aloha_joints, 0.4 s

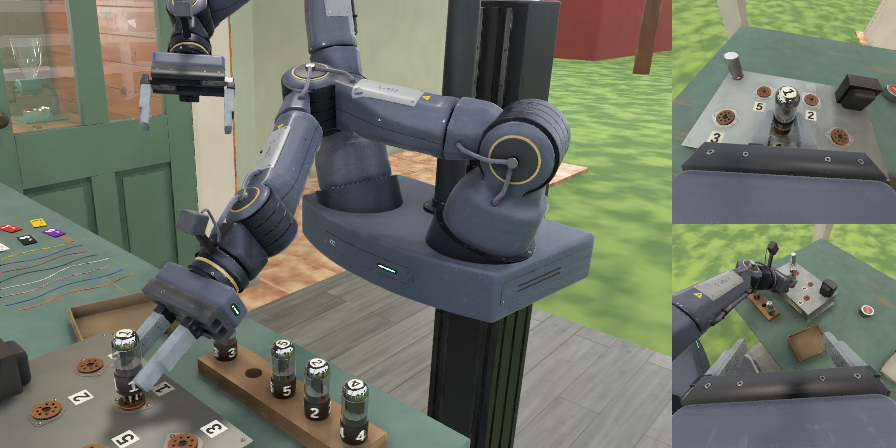R joints 6 -5 -5 124 39 47 77, 389 -167 280, 40 65 -65, 88 -48 6, 110. L joints -65 102 -79 108 -29 -28 -74, 608 127 86, 84 18 -51, 22 -98 1, 29. Torso joints 518. Camera 803 693 458, -60 -73 -34, -78 63 2
[-1.138, 1.772, -1.381, 1.881, -0.506, -0.487, -1.283, 0.26, 0.107, -0.083, -0.094, 2.168, 0.672, 0.816, 1.347, 1.00, 0.518]

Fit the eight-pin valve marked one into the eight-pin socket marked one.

[-1.135, 1.793, -1.378, 1.877, -0.486, -0.491, -1.283, 0.00, 0.107, -0.083, -0.094, 2.168, 0.672, 0.816, 1.347, 1.00, 0.518]
